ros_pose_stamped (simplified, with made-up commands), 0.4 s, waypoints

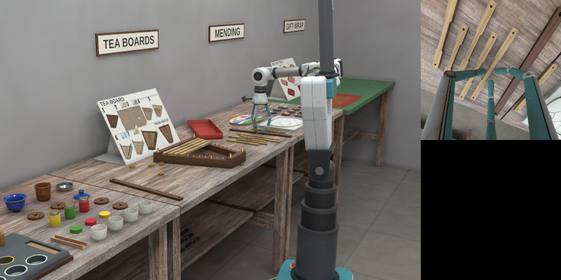R 403 -606 37, 0 0 -100, -19 -98 0, 27, tips 0 -20 199, 17 10 200, -17 10 199. Base. Camera -212 1920 687, 32 -91 -26, -94 -33 1
pose: {position: {x: 0.4034, y: -0.6063, z: 0.0373}, orientation: {x: -0.995, y: 0.097, z: 0.000, w: 0.001}}
gripper: {position: 0.0268}
thumb: {thumb_x: 0.0000, thumb_y: -0.0195, thumb_z: 0.1991}
index: {index_x: 0.0172, index_y: 0.0101, index_z: 0.1998}
middle: {middle_x: -0.0172, middle_y: 0.0103, middle_z: 0.1994}
base: {forward: 0.0000, left: 0.0000, turn_left: 0.000}

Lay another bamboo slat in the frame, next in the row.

pose: {position: {x: 0.4051, y: -0.6057, z: 0.0131}, orientation: {x: -0.995, y: 0.096, z: 0.000, w: 0.001}}
gripper: {position: 0.0270}
thumb: {thumb_x: 0.0000, thumb_y: -0.0196, thumb_z: 0.1990}
index: {index_x: 0.0177, index_y: 0.0103, index_z: 0.1995}
middle: {middle_x: -0.0179, middle_y: 0.0107, middle_z: 0.1995}
base: {forward: 0.0001, left: 0.0000, turn_left: 0.000}
